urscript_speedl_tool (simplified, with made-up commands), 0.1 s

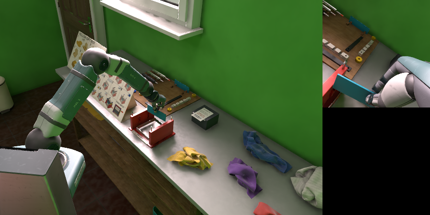R -5 888 1179, -13 99 10, 79 4 61, 0, tips 15 39 125, 16 52 126, 6 45 64. Base. Camera 1890, 1 59 80, 100 -2 0

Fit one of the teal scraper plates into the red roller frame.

speedl(in_tool([-0.008, -0.002, 0.025, -0.17, 0.11, 0.16]), a=5)
rq_move(255)
set_thumb([0.000, 0.000, 0.000])
set_index([0.000, 0.000, 0.000])
set_middle([0.000, 0.000, 0.000])
set_base([0.000, 0.000, 0.00])
